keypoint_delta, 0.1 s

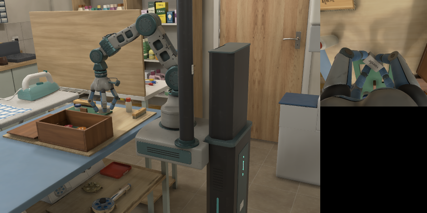R -299 520 1614, 0 100 1, -97 0 -25, 52, tips 0 -35 157, 21 0 158, 0 36 158, -24 0 159. Base. Camera 584, -1 31 95, 100 4 0

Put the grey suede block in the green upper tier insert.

R493499513488500487513500512t500505499i496500498m500492498r508500497
